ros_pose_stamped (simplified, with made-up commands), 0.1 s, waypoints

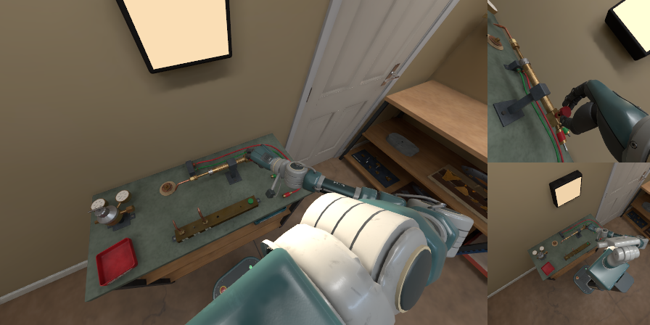R 434 -318 179, 61 -12 -78, 76 37 54, 17, tips 15 28 124, 24 60 125, 7 61 126, -10 43 56, -22 42 51. Base. Head -35 55. Camera 109 -47 752, 47 -33 -82, -57 -82 0
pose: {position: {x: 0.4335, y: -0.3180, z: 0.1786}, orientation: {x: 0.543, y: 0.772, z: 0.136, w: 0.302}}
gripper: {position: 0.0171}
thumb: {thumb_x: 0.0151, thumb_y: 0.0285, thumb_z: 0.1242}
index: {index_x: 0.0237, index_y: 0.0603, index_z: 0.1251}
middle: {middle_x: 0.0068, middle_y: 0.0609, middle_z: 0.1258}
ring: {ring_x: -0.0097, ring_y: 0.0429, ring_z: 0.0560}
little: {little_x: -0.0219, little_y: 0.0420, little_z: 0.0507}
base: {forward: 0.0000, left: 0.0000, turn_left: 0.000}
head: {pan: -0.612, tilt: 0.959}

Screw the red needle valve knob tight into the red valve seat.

pose: {position: {x: 0.4380, y: -0.3202, z: 0.1735}, orientation: {x: 0.547, y: 0.769, z: 0.122, w: 0.307}}
gripper: {position: 0.0028}
thumb: {thumb_x: 0.0160, thumb_y: 0.0389, thumb_z: 0.1214}
index: {index_x: 0.0228, index_y: 0.0560, index_z: 0.1236}
middle: {middle_x: 0.0065, middle_y: 0.0549, middle_z: 0.1232}
ring: {ring_x: -0.0099, ring_y: 0.0424, ring_z: 0.0558}
little: {little_x: -0.0212, little_y: 0.0412, little_z: 0.0513}
head: {pan: -0.602, tilt: 0.959}
